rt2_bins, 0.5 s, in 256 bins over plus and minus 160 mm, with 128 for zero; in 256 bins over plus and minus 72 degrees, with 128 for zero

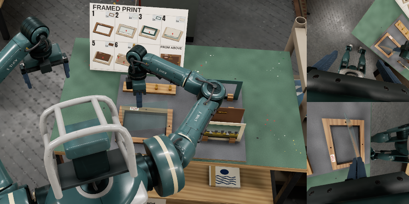R 412 -275 163, -33 9 -94, -91 24 34, 1. L 415 29 442, 0 0 -100, 0 -100 0, 110. Base. Camera -490 67 1484, 54 -24 -80, -38 -93 2

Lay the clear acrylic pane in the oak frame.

0 129 132 123 128 128 128 255 128 128 128 128 128 128 0 128 128 128
